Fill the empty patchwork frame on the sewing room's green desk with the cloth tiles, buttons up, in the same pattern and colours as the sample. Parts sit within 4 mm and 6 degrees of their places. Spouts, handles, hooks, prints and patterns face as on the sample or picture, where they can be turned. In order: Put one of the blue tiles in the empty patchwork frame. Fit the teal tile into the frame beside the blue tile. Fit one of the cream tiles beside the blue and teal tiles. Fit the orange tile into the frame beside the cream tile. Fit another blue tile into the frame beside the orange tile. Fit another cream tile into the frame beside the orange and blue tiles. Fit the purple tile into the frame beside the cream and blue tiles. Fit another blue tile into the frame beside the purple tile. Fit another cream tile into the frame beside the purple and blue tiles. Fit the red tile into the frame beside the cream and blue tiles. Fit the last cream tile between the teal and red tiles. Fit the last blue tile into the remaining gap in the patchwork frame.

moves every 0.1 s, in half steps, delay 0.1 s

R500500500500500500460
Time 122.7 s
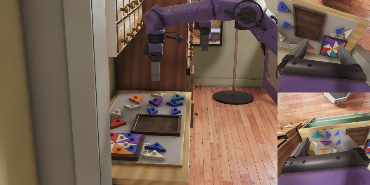C518 R569596708500600500495500400094e632568758 L512604616500600500495500400094e588540580

R499504494500496500460 L503502495
R497510484500490500460 L510508486
R496526464500476500473 L521516470
R493542442500460500500 L537528451
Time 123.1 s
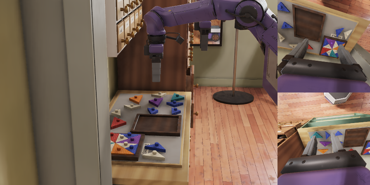C518 R569597706500600500499500400031e631568757 L513605615500600500495500400094e588539580

R488560415500442500500 L551538431
R484576393500428500500 L565550412
R482586379500418500500e411490464 L573556401
R482590375498414500500e401498455 L576560396
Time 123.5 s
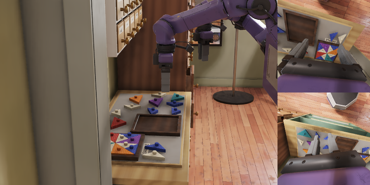C518 R567608691501600501534500406028e623565754 L522612602499600500495500400094e595532573

R483582385498422500500e405506453 L578560396
R486570405498434502500e420510454 L578562396
R491550431498452502500 L580560396
R495532454498468502500 L580560398
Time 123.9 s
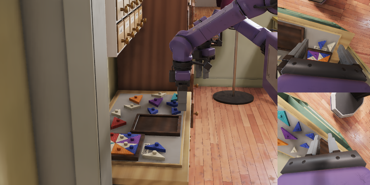C518 R564623672501600501572500431028e606565746 L536623583499600500495500400094e604527561

R496516476498484500500 L579558400
R498506490 L577558400
R500502498498498500500 L568554410
L556546424
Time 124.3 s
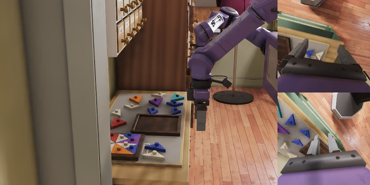C518 R563626667500600500579500439028e601566742 L550634565500600501495501400094e612525551

R500500500 L542532445
L527520465
L515510481
hold
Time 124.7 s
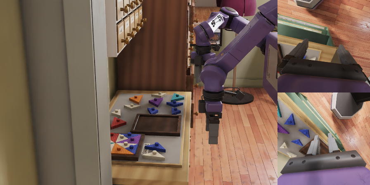C518 R563626667500600500579500439028e601566743 L557640556500600500495500400094e615525546

hold
hold
B502500501
B511500509
B525500521
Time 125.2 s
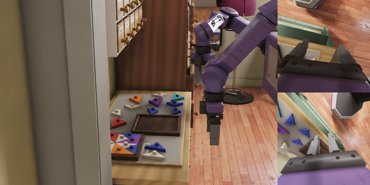C518 R563626667500600500579500439028e601566743 L557640555500600500495500400094e615525546

B535501531
L490506497 B536501532
R494502497 B525501522
hold
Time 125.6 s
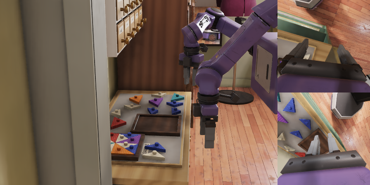C518 R547626660500600500584500445028e580566738 L550640548500600500502500400094e609525543

hold
R516494505
hold
hold
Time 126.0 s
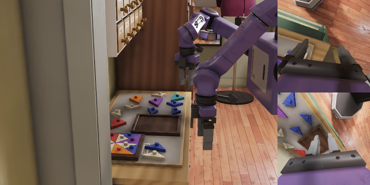C518 R546625659500600500584500446028e576566737 L550640547499600500504500400094e608525542

L492504499
hold
hold
hold
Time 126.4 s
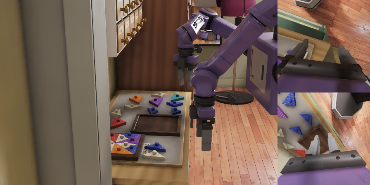C518 R545626659500600500584500446028e576566737 L549640546500600500504500400094e608525542

hold
hold
R495506490
R493512481
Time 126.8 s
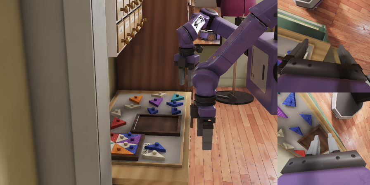C518 R545626659500600500584500446028e576566737 L549640547500600500504500400094e608525542

R483526459498502502500
R469538438496502504500
R458552415494504504500e441518432
R450562397492504505500e433526415
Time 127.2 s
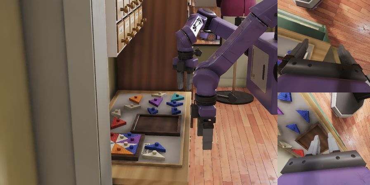C518 R542630653499600499584500446028e571566732 L549640547500600500504500400094e608525542

R447568386492504505500e433534405
R445568380492504507500e438536396
R443562376492504507500e446542390
R440556374490504507500e455544385
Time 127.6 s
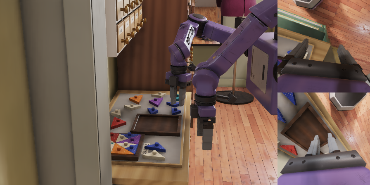C518 R533641634497600496583500444028e559571715 L549640547500600500504500400094e608525542

R440548372490504507500e467540384
R438540370491504509500e477542379
R438532370491504509500e487544377
R440526374490504507500e497546376
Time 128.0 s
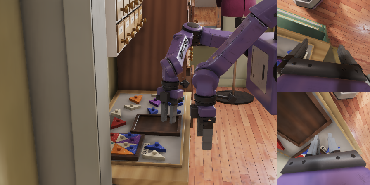C518 R523650611494599491581500442028e553578694 L549640547500600500504500400094e608525542

R450520389492504507500e505540385
R459516411494504504500e513536405
R471512438
R481506463496502504500
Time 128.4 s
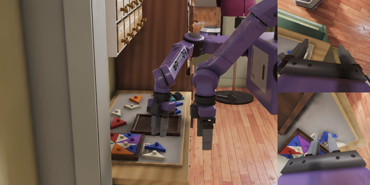C518 R513655591491599488580500440028e553586673 L549640546500600500504500400094e608525542

R491502483
R496500494
hold
hold
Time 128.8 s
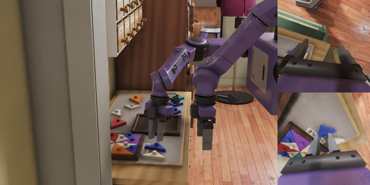C518 R511656586489599487579500439028e555588668 L549640547500600500504500400094e608525542

hold
R502514498
R504528498498500500500
R506534498
R502528500
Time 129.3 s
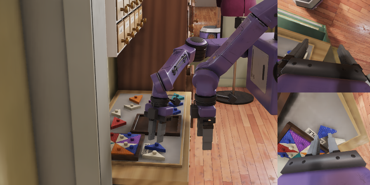C518 R511658586489598486579500439028e555589667 L549640547500600500504500400094e608525542

hold
R500506500
hold
R502500500500500500485
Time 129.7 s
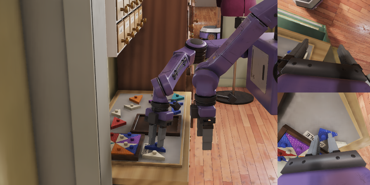C518 R512661586489598486579500439028e555590667 L549640547500600500504500400094e608525542

hold
hold
hold
hold
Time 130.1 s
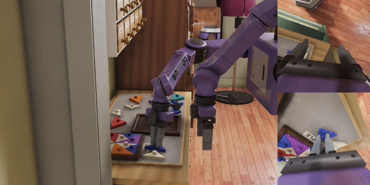C518 R512661586489598486579500439014e555590667 L549640547500600500504500400094e608525542

hold
R500482500
R498464502
R497450510500498500500
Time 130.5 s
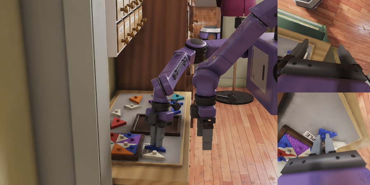C518 R512661586489598486579500439015e555590667 L549640547500600500504500400094e608525542

R494452523500496500500e494478529
R489464545500492500500e490484549
R481476566500486498500e489492567
R475488592500482498500e486498583
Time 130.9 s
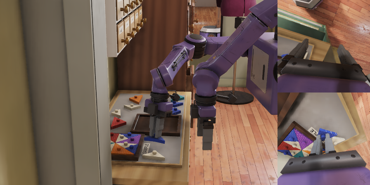C518 R511652589489598485581500441015e553586672 L549640546500600500504500400094e608525542

R470496611500478498500e489504597
R467500621502476500500e496506603
R469502619502476500500e501506594
R472500604500478500500e504508580
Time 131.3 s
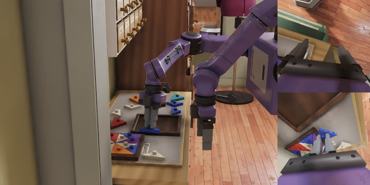C518 R506651607492598484587500452015e552586689 L549640547500600500504500400094e608525542

R478500584500482500500
R484504555500488500500
R492510533
R497518516502498498500
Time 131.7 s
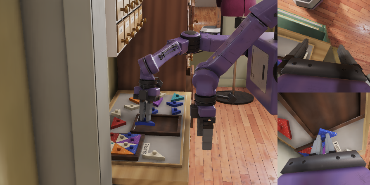C518 R501651623493598483593500462015e553587701 L549640547500600500504500400094e608525542

R498522506
hold
R500508500
hold
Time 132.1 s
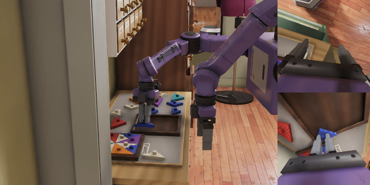C518 R501654625494598484593499463015e553588702 L549640547500600500504500400094e608525542

hold
hold
hold
R500504498498498502500
R500508496496498502500
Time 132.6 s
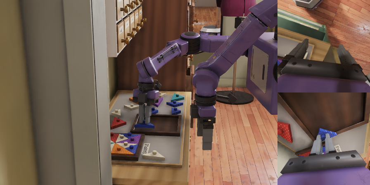C518 R501655625494598484593499463015e553588702 L549640547500600500504500400094e608525542

R502510498496498502500
R500510500
R500510500
R500512500
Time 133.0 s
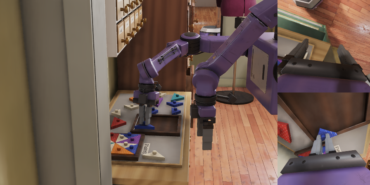C518 R501656625493598482593500464015e553589703 L549640547500600500504500400094e608525542

R500512500
R500512500
R500512500
R500510498
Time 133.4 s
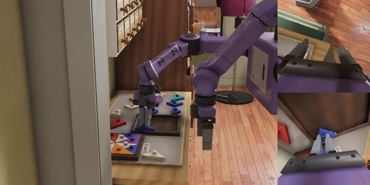C518 R501658625493598482593500464015e553590702 L549640547500600500504500400094e608525542

R500508498
hold
hold
R500500500500500500507e502510504
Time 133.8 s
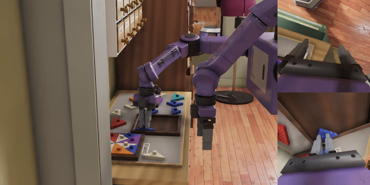C518 R501660625493598482593500464015e553591702 L549640547500600500504500400094e608525542

Re500506502
R500496500
R500492500
R502482500
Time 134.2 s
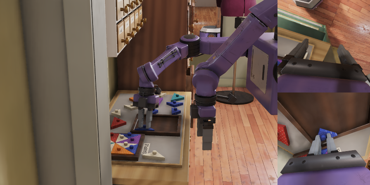C518 R501660625493598482593500464022e553591702 L549640547500600500504500400094e608525542

R502474502
R505472512500502500500
R508476525500506498506
R520484549502512494500e511490545
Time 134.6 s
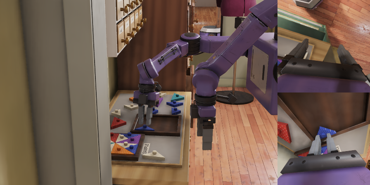C518 R501656625493598482593500464022e553589703 L549640547500600500504500400094e608525542

R527492572503516492500e519490563
R540498601505522490500e528486582
R547500623507528487500e539486595
R554500634509532485500e550484601
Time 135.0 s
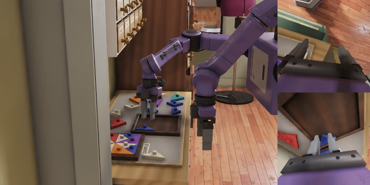C518 R505654637495599484590497455028e556587713 L549640547500600500504500400094e608525542

R556502638509532485500e557486598
R556502638509532485500e563486592
R556502638511532487500e571490589
R556500638511534487500e576492583
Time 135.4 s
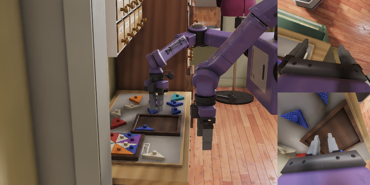C518 R515654661500599489579493439028e566584732 L549640547500600500504500400094e608525542

R557502640511534487500e580500576
R557500640511534487500e586506572
R556500638513532487500
R556500638513532489500
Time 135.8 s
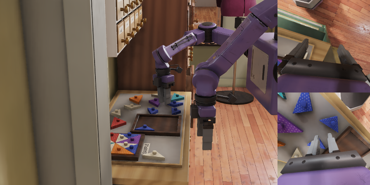C518 R524654686506600495564492423028e581584746 L549640547500600500504500400094e608525542

R554500638513532489500
R554500638513532491500
R554500632513532491500
R547500615513528491500
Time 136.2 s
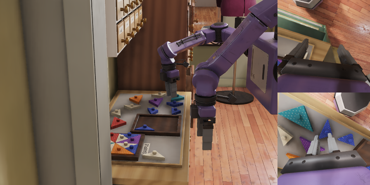C518 R534654710511599500547495412028e597586756 L549640547500600500504500400094e608525542

R537502594512522493500
R525508564510514495500
R515510541506508498500
R507508519504504498500
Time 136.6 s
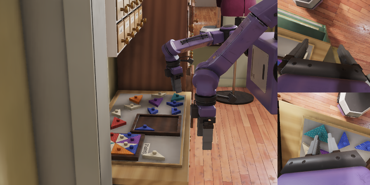C518 R541654728515599504533499406028e609589760 L549640547500600500504500400094e608525542

hold
R500502502
hold
hold
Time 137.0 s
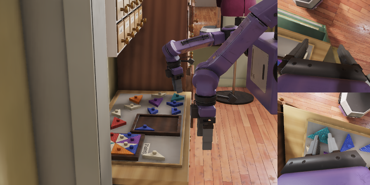C518 R542655730516599506532500405028e610590760 L549640547500600500504500400094e608525542

R500514500
R500528502
R500534500
R498526500498500500500
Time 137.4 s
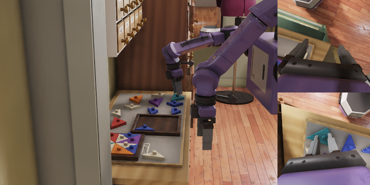C518 R542658730516598506532500405028e610590760 L549640547500600500504500400094e608525542

R500516500
hold
hold
R500500500500500500486
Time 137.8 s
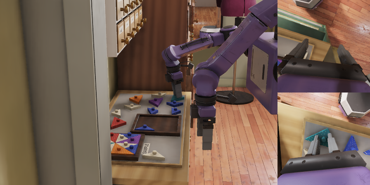C518 R542661730516599505532499405028e609590760 L549640547500600500504500400094e608525542

hold
hold
hold
hold
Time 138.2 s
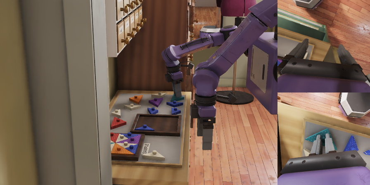C518 R542661730516599505532499405015e609590760 L549640547500600500504500400094e608525542

hold
R500482500
R500464498
R495450488500492500500
R490450475500482500500
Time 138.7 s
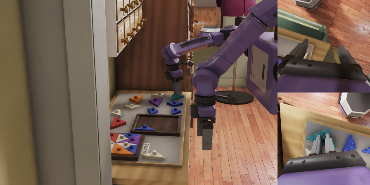C518 R542658730516599505532499405015e610590760 L549640547500600500504500400094e608525542

R476454452500464500500
R465462428502446500500e439476483
R448476400502424500500e409474469
R441490378500408500500e392474454
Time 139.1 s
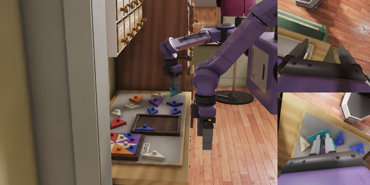C518 R537650721514599509554500416015e604587758 L549640547500600500504500400094e608525542

R436498366500400498500e385478442
R434500363500396500500
R434500363500396500500
R432500363498396500500
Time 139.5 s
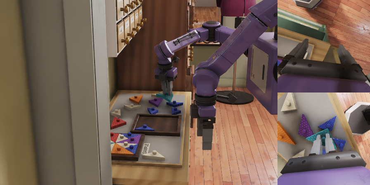C518 R526649698507598517593500462015e584583749 L549640547500600500504500400094e608525542

R432500363498396500500e414510416
R432500363498394502500e421520412
R434500363498394502500e429528409
R434500365498394502500e437526404
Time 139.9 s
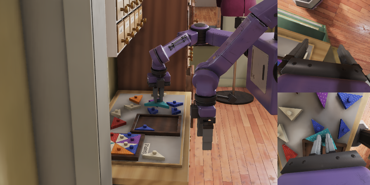C518 R514649673496598517597499526015e567583733 L549640547500600500504500400094e608525542

R434500365498396500500e445532402
R434500371498400502500e455536405
R444500388498414502500
R453502409498430502500
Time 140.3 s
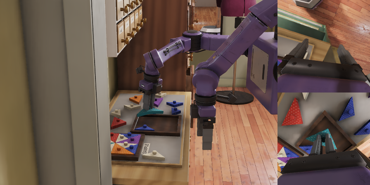C518 R503649649488599511562499578015e557588715 L549640547500600500504500400094e608525542

R467504440500452502500
R479508463500470502500
R489516485
R494520494
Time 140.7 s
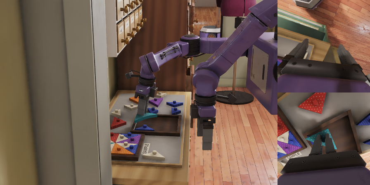C518 R498650638485599507537499593015e553592704 L549640547500600500504500400094e608525542

R498516500
R500508502498500502500
hold
hold
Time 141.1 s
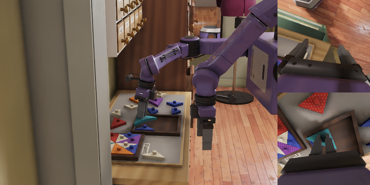C518 R497653638484598507537500593015e553593704 L549640547500600500504500400094e608525542

R500500500500500500500
hold
R498506500500500498500
R498510500e500510498
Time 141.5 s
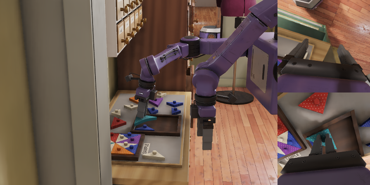C518 R497653638484598507537500593015e553593704 L549640547500600500504500400094e608525542

R498512500e500516496
R500512500e498512494
R500512500502500500500
R502516500
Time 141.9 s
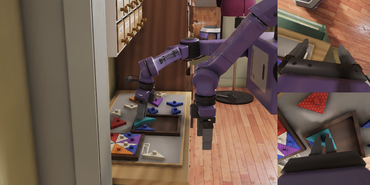C518 R497655638485599507537500593015e553595704 L549640547500600500504500400094e608525542

R500514500
R500514500
R500512500
R500512498
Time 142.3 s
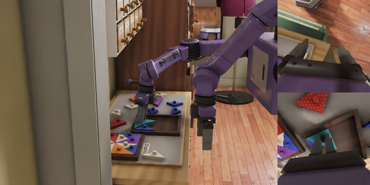C518 R497657638485599507537499593015e553596703 L549640547500600500504500400094e608525542

R500512498
R498512498
R498508498
hold
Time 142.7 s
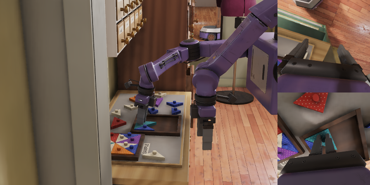C518 R497660638485599507537499593015e553597702 L549640547500600500504500400094e608525542

hold
R500500500498500500507
hold
R500496500
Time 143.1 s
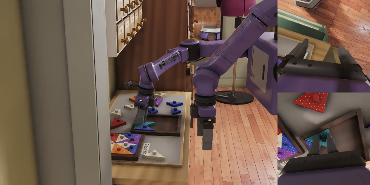C518 R497660637485599507536499593022e553597702 L549640547500600500504500400094e608525542

R500492500
R500482500
R500474502
R493472509502498502500e500490504
